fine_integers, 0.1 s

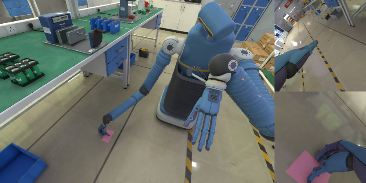R 646 -612 24, 4 34 -94, 8 -94 -33, 46, tips 15 11 144, 23 71 142, 6 71 142, -10 73 137. L 777 -35 768, 0 0 -100, -100 0 0, 31, tips 62 -121 83, 27 -161 111, 4 -172 117, -18 -162 112. Camera 1154 -184 1181, -72 -21 -67, -35 93 8
64559,-61239,2360,-27974,-991,-762,4553,1477,1086,14424,2295,7131,14241,611,7147,14229,-1046,7265,13749,77651,-3499,76799,-22216,22178,24,3092,6216,-12052,8336,2700,-16074,11083,422,-17215,11730,-1839,-16226,11219

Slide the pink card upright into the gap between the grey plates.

64355,-58824,2134,-27907,-976,-756,4552,1486,1136,14405,2298,7083,14171,569,7217,14295,-1049,7256,13751,77651,-3510,76812,-22217,22177,23,3111,6230,-12021,8407,2715,-16102,11068,433,-17194,11729,-1843,-16192,11276
